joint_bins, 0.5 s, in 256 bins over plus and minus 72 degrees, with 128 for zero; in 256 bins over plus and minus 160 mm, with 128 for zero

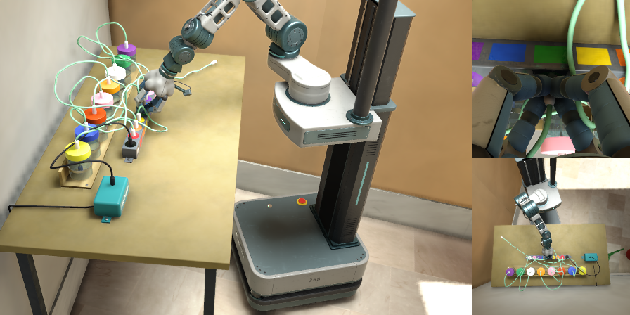R joints 73 -89 36 105 15 12 -22, 617 -98 61, 49 -11 -87, 76 55 35, 6, tips 0 -10 156, 8 0 154, 0 15 157, -18 0 158. Torso joints 582. Base. Camera 735 1453 1049, -23 -76 -61, -97 24 6

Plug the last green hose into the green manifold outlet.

129 126 121 131 129 132 128 48 128 102 138 159 128 143 128 161 144 96 128 144 128 128 128 128
